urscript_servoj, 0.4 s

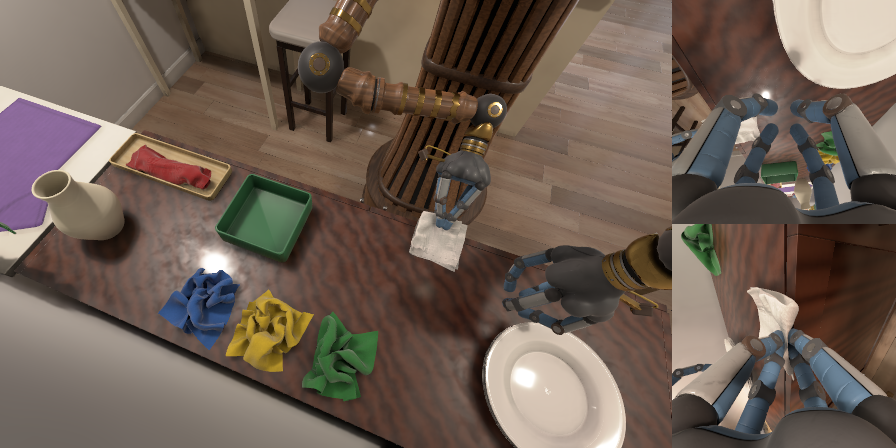R joints 28 55 -120 121 -5 -99 -33, 565 26 26, 78 -1 -62, -43 71 -56, 4, tips 0 -10 182, 14 3 185, 4 13 184, -10 0 183. L joints 48 79 -97 93 88 -67 -93, 746 188 116, 9 -31 -95, 73 67 -14, 32, tips 0 26 179, 26 0 179, 0 -25 179, -26 0 179. Torso joints 353. Base. Camera 1036 -112 745, -44 -15 -88, -35 93 2
servoj([0.4930, 0.9587, -2.0996, 2.1099, -0.0935, -1.7337, -0.5801]) # right
rq_move(250) # right
set_thumb([0.000, -0.010, 0.182]) # right
set_index([0.014, 0.003, 0.185]) # right
set_middle([0.004, 0.013, 0.184]) # right
set_ring([-0.010, 0.000, 0.183]) # right
servoj([0.8410, 1.3852, -1.6988, 1.6246, 1.5328, -1.1675, -1.6176]) # left
rq_move(214) # left
set_thumb([0.000, 0.026, 0.179]) # left
set_index([0.026, 0.000, 0.179]) # left
set_middle([0.000, -0.025, 0.179]) # left
set_ring([-0.026, 0.000, 0.179]) # left
set_torso([0.353])
set_base([0.000, 0.000, 0.0000])

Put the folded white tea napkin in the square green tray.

servoj([0.5155, 0.9858, -1.9576, 2.1799, 0.1152, -1.7538, -0.6792]) # right
rq_move(255) # right
set_thumb([0.000, 0.000, 0.176]) # right
set_index([-0.002, 0.000, 0.177]) # right
set_middle([0.000, -0.002, 0.176]) # right
set_ring([0.004, 0.000, 0.177]) # right
servoj([0.8422, 1.3853, -1.6990, 1.6262, 1.5323, -1.1671, -1.6169]) # left
rq_move(213) # left
set_thumb([0.000, 0.025, 0.179]) # left
set_index([0.025, 0.000, 0.179]) # left
set_middle([0.000, -0.026, 0.179]) # left
